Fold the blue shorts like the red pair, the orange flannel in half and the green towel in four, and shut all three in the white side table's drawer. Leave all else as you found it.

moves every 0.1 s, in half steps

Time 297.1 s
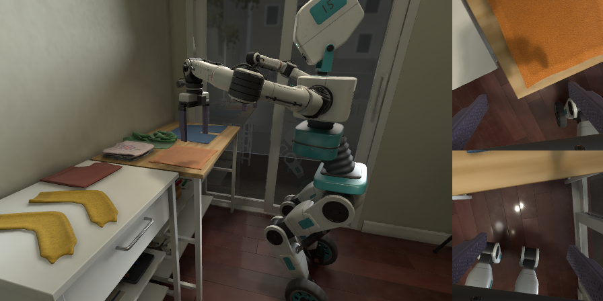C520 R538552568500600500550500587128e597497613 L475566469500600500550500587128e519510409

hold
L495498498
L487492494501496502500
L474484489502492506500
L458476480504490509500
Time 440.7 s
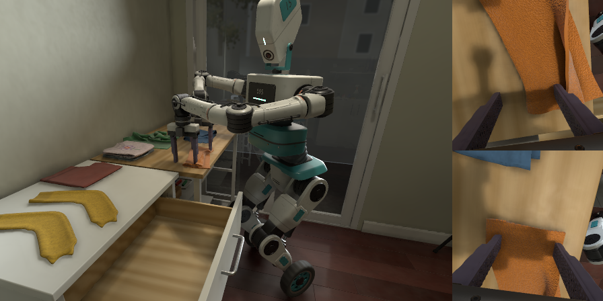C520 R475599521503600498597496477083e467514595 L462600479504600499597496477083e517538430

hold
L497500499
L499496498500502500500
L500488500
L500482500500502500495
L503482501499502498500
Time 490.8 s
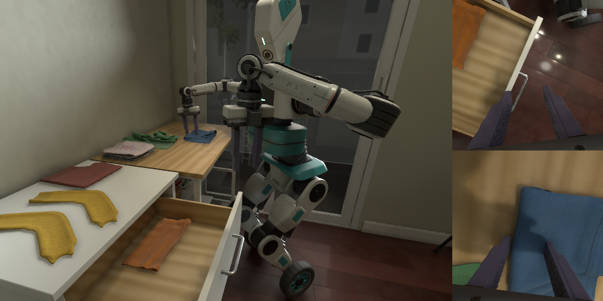C520 R453599588514599497596486477052e505525633 L521566395500600500594500534050e589523376

hold
R500502500500500500492
R500504500
R502504499500500500493
R504504500
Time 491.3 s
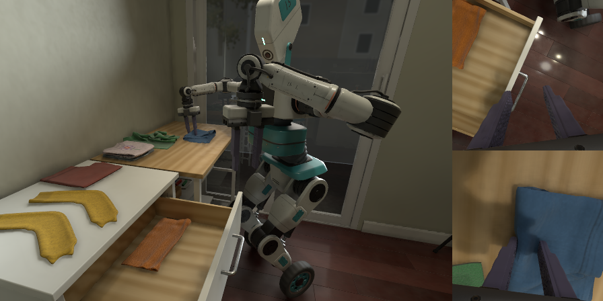C520 R453599588514599497596486477033e505525633 L521566395500600500594500534050e589523376

R504504500500500500493
hold
R502506499500500500492
R504506500
R504506500501502502492
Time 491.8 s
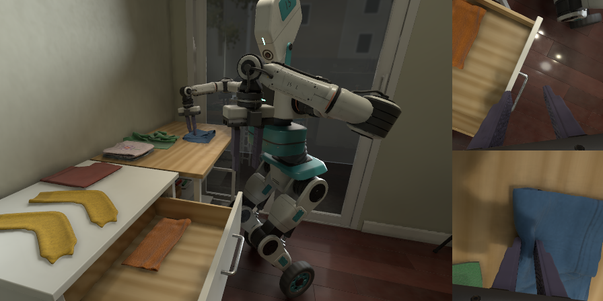C520 R454599587514599496596485477016e505525634 L521566395500600500594500534050e589523376

hold
R503508501500500500492
R504508500
R503508503500500500494
R503508503500500500494
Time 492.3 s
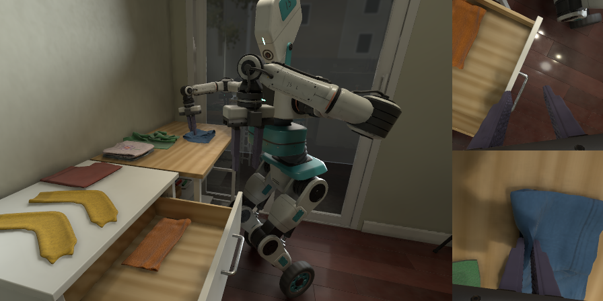C520 R455598587514599496596486477011e506525634 L521566395500600500594500534050e589523376

R503508503500500500495
R503506503
R505506502
hold
R503506503502502499500
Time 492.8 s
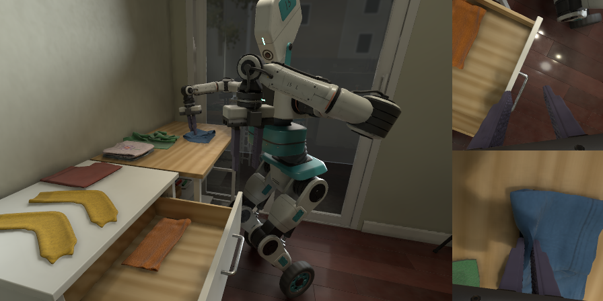C520 R455598587513599496596486477011e506525634 L521566395500600500594500534050e589523376

hold
hold
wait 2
R503500503
R505494502500500500500
R507480502501500502500
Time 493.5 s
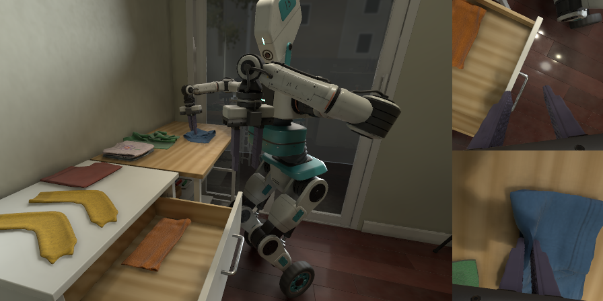C520 R456597587513599497596486477010e507525634 L521566395500600500594500534050e589523376

R511466500501500504500
R514456497501500504500
R514452497501500504500
R515450494501500504500
R516450492501500504500
